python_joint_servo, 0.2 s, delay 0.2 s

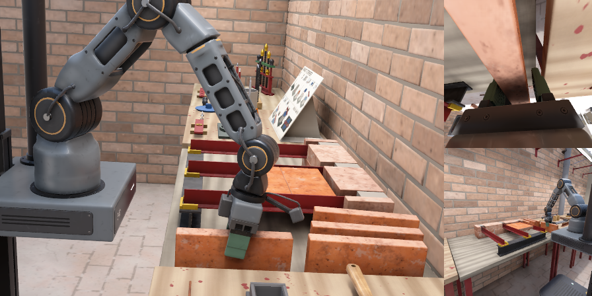R joints 20 36 111 -5 43 -17, 427 -146 846, -17 0 -98, 2 -100 0, 48. Torso joints 496. Base. Camera 376 -1087 1298, 1 96 -26, 100 0 6
arm.servo_j([0.349, 0.622, 1.943, -0.088, 0.744, -0.303])
arm.gripper.move(0.048)
torso.move(0.496)
base.move(0.000, 0.000, 0.000)

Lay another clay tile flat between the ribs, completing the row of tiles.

arm.gripper.move(0.000)
